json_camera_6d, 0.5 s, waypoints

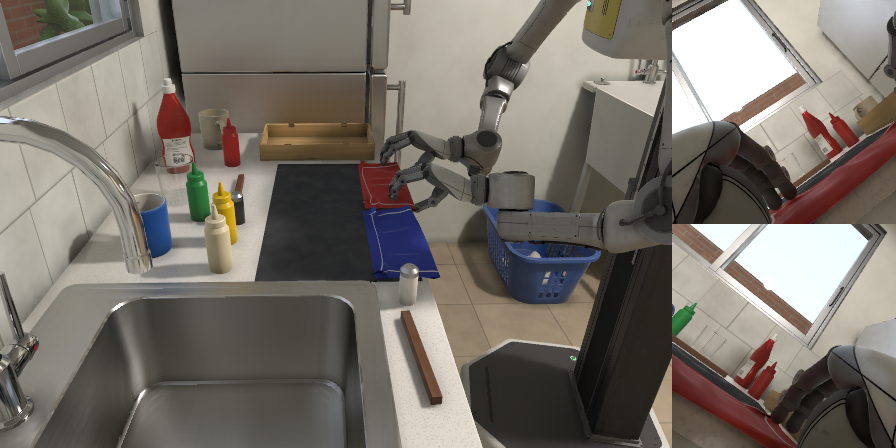R 141 -142 1292, -77 55 33, -64 -69 -33, 36, tips 14 25 134, 25 76 135, 7 77 135, -11 76 131. L 146 -53 1126, -75 50 43, 63 73 26, 33, tips 15 -27 134, 25 -76 135, 7 -77 135, -11 -75 132. Base. Camera 1400, 0 -88 -47
{"right": {"position": [0.141, -0.142, 1.292], "rotation": [-0.048, 0.470, -0.881, -0.642, -0.690, -0.334], "gripper": 0.036, "thumb": [0.014, 0.025, 0.134], "index": [0.025, 0.076, 0.135], "middle": [0.007, 0.077, 0.135], "ring": [-0.011, 0.076, 0.131]}, "left": {"position": [0.146, -0.053, 1.126], "rotation": [0.184, -0.466, 0.865, 0.630, 0.732, 0.260], "gripper": 0.033, "thumb": [0.015, -0.027, 0.134], "index": [0.025, -0.076, 0.135], "middle": [0.007, -0.077, 0.135], "ring": [-0.011, -0.075, 0.132]}, "base": [0.000, 0.000, 0.000]}

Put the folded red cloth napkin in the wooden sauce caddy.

{"right": {"position": [0.146, -0.144, 1.291], "rotation": [-0.048, 0.471, -0.881, -0.642, -0.690, -0.334], "gripper": 0.023, "thumb": [0.015, 0.030, 0.134], "index": [0.025, 0.068, 0.135], "middle": [0.007, 0.069, 0.135], "ring": [-0.011, 0.068, 0.132]}, "left": {"position": [0.151, -0.055, 1.125], "rotation": [0.185, -0.466, 0.865, 0.630, 0.732, 0.260], "gripper": 0.027, "thumb": [0.015, -0.031, 0.133], "index": [0.025, -0.071, 0.135], "middle": [0.007, -0.072, 0.135], "ring": [-0.011, -0.069, 0.132]}, "base": [0.000, 0.000, -0.001]}
